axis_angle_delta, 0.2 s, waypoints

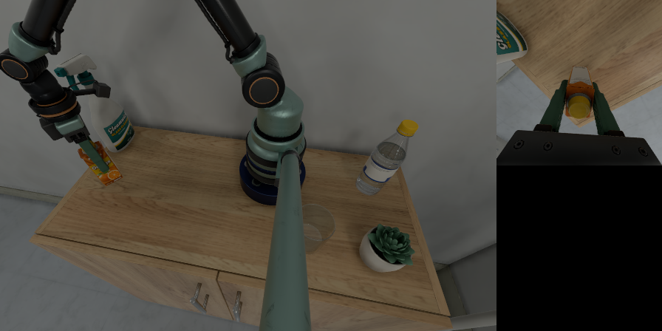R 403 103 107, -1 0 -100, -76 65 0, 36. Camera -6 384 503, 12 -64 -76, -98 -18 0

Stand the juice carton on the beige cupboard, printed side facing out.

position: 0.6 3.2 -1.2; rotation: 0.00 0.00 1.00 23.8; gripper: 3.5
